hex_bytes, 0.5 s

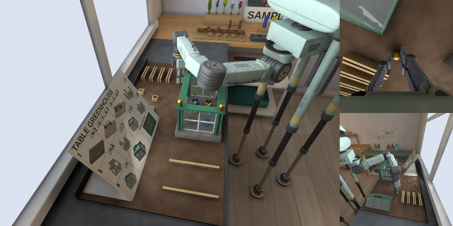R 39 712 1030, 0 100 0, 33 0 -94, 19. Base. Camera 750, -2 69 72, 100 2 0

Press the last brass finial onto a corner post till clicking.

80280678A800800800FFF800800800
